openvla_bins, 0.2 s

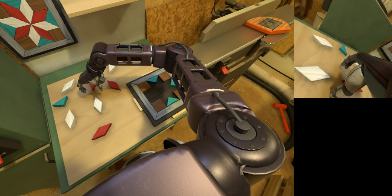R -252 -39 555, 1 53 85, -100 8 -4, 65, tips 13 1 105, 20 78 105, 5 78 105, -8 34 56, -18 33 50. Base. Head -32 58. Camera 525, 0 -53 -85

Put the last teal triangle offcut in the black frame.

88 139 121 128 127 126 204 128 128 128 128 128 128 128 128 128 128 128 128 128 128 128 128 128 128 128 128
